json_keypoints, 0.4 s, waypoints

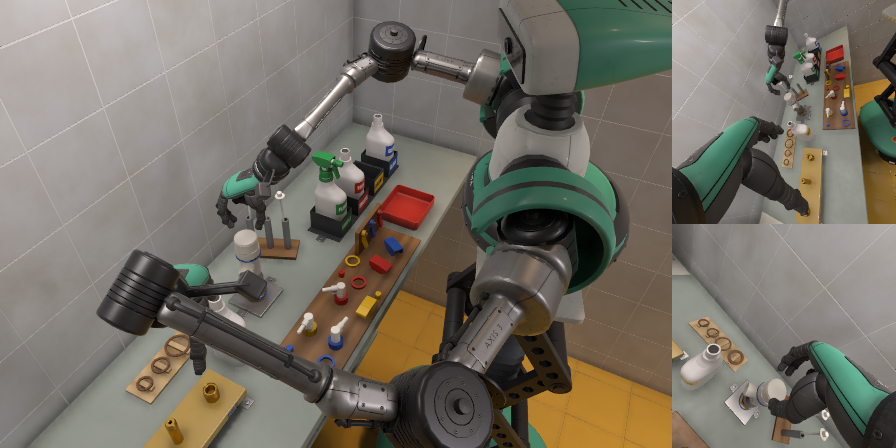R 541 62 1113, 2 -2 -100, 100 2 2, 42, tips 15 18 125, 24 75 125, 6 76 125, -10 40 66, -22 39 60. L 439 422 1259, 0 1 -100, -35 94 1, 96, tips 15 12 123, 21 -106 124, 4 -106 125, -13 -107 122, -28 -104 102. Base. Camera 156 784 1823, 19 -72 -67, -97 -24 -2
{"right": {"points": [538.6, 65.1, 1232.7, 509.6, 61.8, 1112.2, 571.9, 63.0, 1113.3], "thumb": [15.3, 18.0, 124.7], "index": [24.1, 74.9, 125.1], "middle": [6.3, 75.6, 125.3], "ring": [-9.8, 39.9, 65.8], "little": [-21.5, 39.1, 59.8]}, "left": {"points": [438.3, 421.3, 1378.9, 418.5, 476.5, 1259.2, 458.6, 367.7, 1258.6], "thumb": [15.0, 12.0, 123.1], "index": [21.1, -105.7, 124.2], "middle": [4.0, -106.2, 125.3], "ring": [-12.5, -106.9, 121.5], "little": [-28.1, -104.4, 102.2]}, "base": [0.0, 0.0, 0.000]}

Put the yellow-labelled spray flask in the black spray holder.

{"right": {"points": [561.7, 156.7, 1197.2, 534.2, 154.8, 1076.3, 596.8, 156.5, 1078.3], "thumb": [15.4, 17.3, 123.9], "index": [24.1, 74.8, 125.1], "middle": [6.2, 75.5, 124.6], "ring": [-9.8, 39.9, 65.3], "little": [-21.3, 39.2, 59.9]}, "left": {"points": [438.1, 421.3, 1379.1, 418.3, 476.3, 1259.3, 458.5, 367.5, 1258.8]}, "base": [0.1, 0.1, 0.000]}
